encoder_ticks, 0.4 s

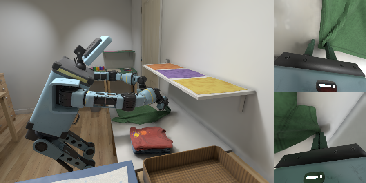R joints 110 10 -89 54 -129 55 -74, 776 -90 33, 65 2 -76, 58 63 51, 3. L joints 111 27 -84 67 85 -82 -45, 643 183 20, 4 -10 -99, -99 -10 -3, 35. Torso joints 360. Base. Camera 238 -1144 598, 24 92 -33, 97 -25 -1
3301,2167,1032,2658,578,2675,1203,3,3310,2356,1088,2809,3012,1114,1532,35,360,0,0,2048

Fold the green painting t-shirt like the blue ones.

3301,2166,1032,2657,577,2675,1203,4,3308,2356,1088,2808,3010,1116,1532,29,360,0,0,2048
